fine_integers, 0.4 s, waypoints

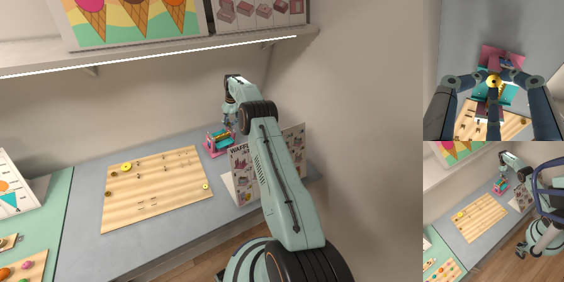R 669 -211 142, 0 0 -100, -99 15 0, 21, tips 0 -19 146, 17 10 146, -15 9 146. Base. Camera 41 177 754, 63 -28 -72, -40 -91 0
66909,-21140,14227,20481,-23787,14,2141,0,-1870,14600,1690,1006,14577,-1534,893,14590,0,0,0

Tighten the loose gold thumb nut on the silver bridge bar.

66899,-21097,14334,23262,-21082,22,2894,0,-2236,14616,2004,1109,14587,-1825,1060,14604,1,-25,-1
